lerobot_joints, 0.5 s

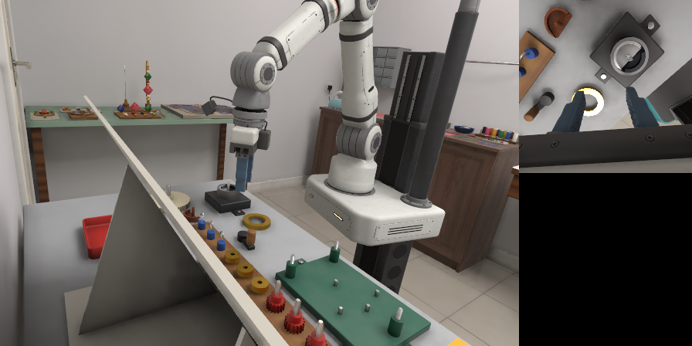R joints -25 19 107 -1 54 56, 505 202 78, 0 -1 -100, -52 -86 1, 51. Torso joints 353. Camera 738 821 323, -38 -87 -32, -93 36 10
{"j1.pos": -24.6, "j2.pos": 19.3, "j3.pos": 106.6, "j4.pos": -0.6, "j5.pos": 54.3, "j6.pos": 55.9, "grip.pos": 46, "t1.pos": 353.0}

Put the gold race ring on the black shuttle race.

{"j1.pos": -30.7, "j2.pos": 22.4, "j3.pos": 107.6, "j4.pos": -0.2, "j5.pos": 50.0, "j6.pos": 53.2, "grip.pos": 69, "t1.pos": 353.0}
